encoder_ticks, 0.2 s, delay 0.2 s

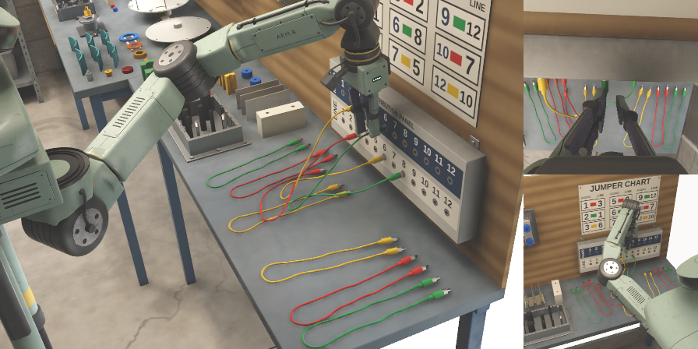R joints -30 111 75 72 -102 -105 -43, 810 -86 202, 11 -1 -99, -6 -100 0, 18. Torso joints 606. Base. Camera 177 -955 829, 34 75 -56, 88 -46 -9
1701,3314,2900,2868,887,851,1564,18,606,0,0,2048

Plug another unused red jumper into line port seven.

1779,3333,2894,2920,871,848,1419,18,607,0,0,2048
